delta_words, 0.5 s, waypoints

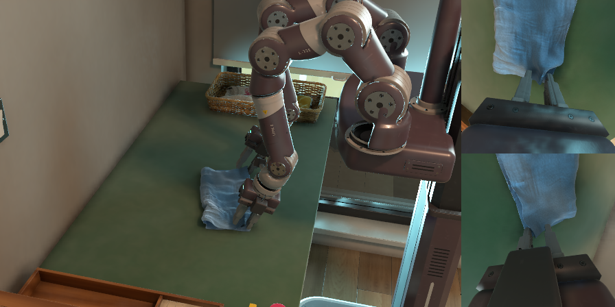R 63 935 1433, -50 86 -1, -86 -50 4, 28. L 52 936 1177, -38 91 14, 92 38 -1, 28. Base. Camera 1744, 1 53 85, 100 -2 0

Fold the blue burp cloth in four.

R right 15 up 43 near 1 tipnear 7 cw 14 tipright 6 open 3 L right 12 up 45 near 2 tipnear 7 cw 15 tipright 1 open 3 B500500500
